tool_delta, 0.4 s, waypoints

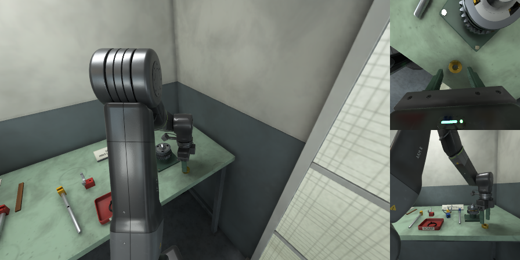R -44 572 558, 0 100 0, 10 0 99, 58. Base. Camera 1469, 0 56 83, 100 0 0

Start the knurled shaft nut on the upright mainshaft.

R500501532500500500500 B500500500
